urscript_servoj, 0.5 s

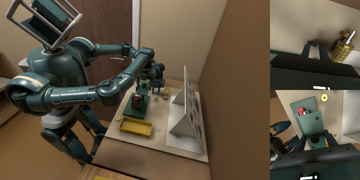R joints 95 -7 -82 65 -89 99 -12, 463 105 203, 0 0 -100, 100 -10 0, 62. L joints 77 44 -88 77 -97 81 -62, 540 282 27, 0 0 -100, 100 -10 0, 29. Torso joints 443. Base. Camera 512 -564 715, -12 77 -63, 99 17 2
servoj([1.6533, -0.1213, -1.4309, 1.1322, -1.5482, 1.7217, -0.2129]) # right
rq_move(112) # right
servoj([1.3482, 0.7633, -1.5444, 1.3399, -1.6998, 1.4084, -1.0818]) # left
rq_move(187) # left
set_torso([0.443])
set_base([0.000, 0.000, 0.0000])

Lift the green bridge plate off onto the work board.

servoj([1.5203, -0.0768, -1.5236, 0.9268, -1.6413, 1.5797, -0.4720]) # right
rq_move(131) # right
servoj([1.4430, 0.8028, -1.5434, 1.4600, -1.6523, 1.4963, -1.0078]) # left
rq_move(179) # left
set_torso([0.444])
set_base([0.000, 0.000, 0.0001])
